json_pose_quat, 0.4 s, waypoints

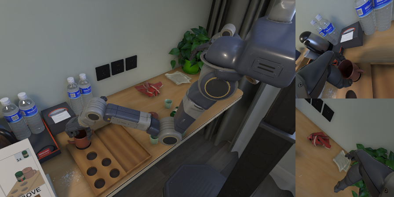R 394 -294 984, 0 0 -100, 100 0 0, 96, tips 15 -12 123, 21 106 124, 4 106 125, -13 107 122, -28 104 102. L 501 483 828, 2 -1 -100, -89 -46 -1, 60, tips 15 -10 125, 24 -85 125, 6 -84 125, -10 -43 56, -22 -42 51. Base. Camera -76 690 1472, 53 -59 -61, -72 -69 4
{"right": {"position": [0.394, -0.294, 0.984], "rotation": [0.001, -0.707, -0.707, 0.001], "gripper": 0.096, "thumb": [0.015, -0.012, 0.123], "index": [0.021, 0.106, 0.124], "middle": [0.004, 0.106, 0.125], "ring": [-0.013, 0.107, 0.122], "little": [-0.028, 0.104, 0.102]}, "left": {"position": [0.501, 0.483, 0.828], "rotation": [0.000, 0.853, -0.522, 0.010], "gripper": 0.060, "thumb": [0.015, -0.010, 0.125], "index": [0.024, -0.085, 0.125], "middle": [0.006, -0.084, 0.125], "ring": [-0.010, -0.043, 0.056], "little": [-0.022, -0.042, 0.051]}, "base": [0.000, 0.000, 0.000]}

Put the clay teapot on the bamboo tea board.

{"right": {"position": [0.394, -0.294, 0.983], "rotation": [0.002, -0.707, -0.707, 0.000]}, "left": {"position": [0.499, 0.484, 0.819], "rotation": [0.004, 0.864, -0.503, 0.018], "gripper": 0.045, "thumb": [0.016, -0.033, 0.122], "index": [0.023, -0.073, 0.125], "middle": [0.006, -0.073, 0.123], "ring": [-0.011, -0.043, 0.055], "little": [-0.022, -0.042, 0.050]}}
